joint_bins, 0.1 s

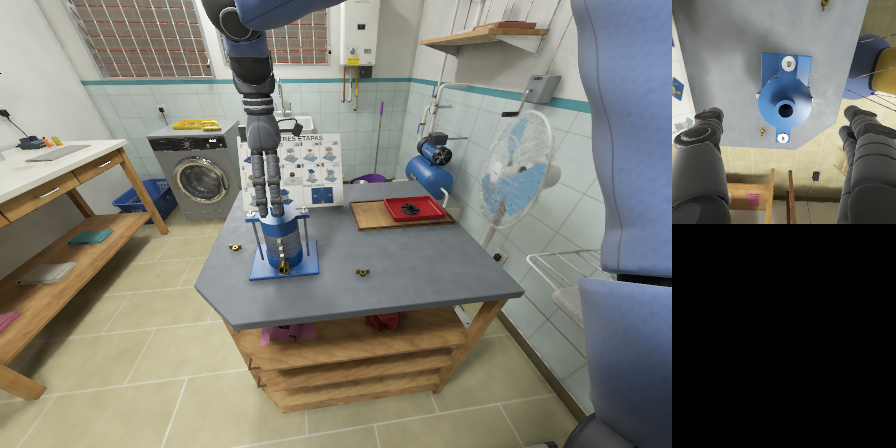R joints 140 14 -118 105 -63 43 2, 672 33 246, -1 1 -100, -100 7 1, 152, tips 0 -93 177, 15 90 178, -15 90 178. Torso joints 495. Base. Head -12 36. Camera 141 -20 507, 80 -16 -58, -20 -98 0

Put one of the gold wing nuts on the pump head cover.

129 128 128 127 127 130 127 240 128 133 128 128 123 128 128 123 128 128 128 128 128 128 128
